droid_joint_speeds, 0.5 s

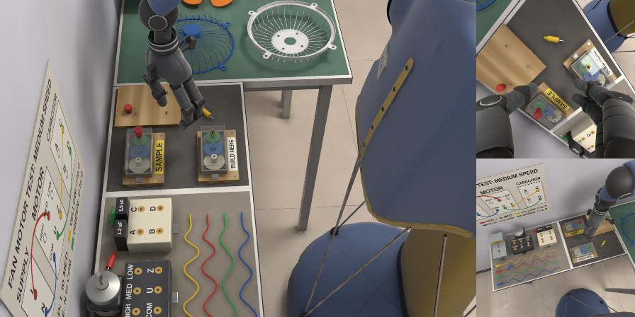R joints 127 26 -123 126 -57 20 46, 589 -71 106, -5 3 -100, -76 65 6, 65, tips 0 -45 176, 15 43 178, -15 43 178. Torso joints 561. Base. Camera 403 840 1093, 3 -62 -79, -100 -5 0

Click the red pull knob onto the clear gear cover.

[-0.08, 0.15, -0.02, -0.23, -0.08, -0.01, 1.01, 0.57, 0.000, 0.000, 0.000, 0.000, 0.000, 0.000, 0.000, 0.000, 0.000, 0.000, 0.000, 0.000, 0.000]
